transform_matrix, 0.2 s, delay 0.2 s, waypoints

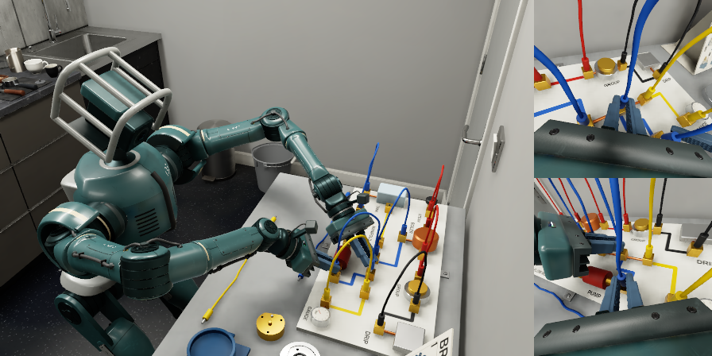R 591 26 65, 72 40 -57, 49 -87 1, 12. L 671 75 66, 67 -48 -56, -58 -81 0, 12. Base. Camera 749 -781 844, -32 78 -54, 93 37 -2
right matrix: 0.490 0.490 0.721 0.591 0.285 -0.872 0.398 0.026 0.824 0.010 -0.567 0.065; gripper: 0.012
left matrix: 0.459 -0.581 0.672 0.671 -0.325 -0.814 -0.482 0.075 0.827 0.003 -0.563 0.066; gripper: 0.012
base: 0.000 0.000 0.000

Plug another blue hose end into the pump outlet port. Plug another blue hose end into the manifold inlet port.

right matrix: 0.505 0.493 0.708 0.593 0.291 -0.870 0.398 0.025 0.813 0.005 -0.583 0.046; gripper: 0.000
left matrix: 0.472 -0.580 0.664 0.673 -0.338 -0.814 -0.472 0.078 0.814 -0.002 -0.580 0.043; gripper: 0.000
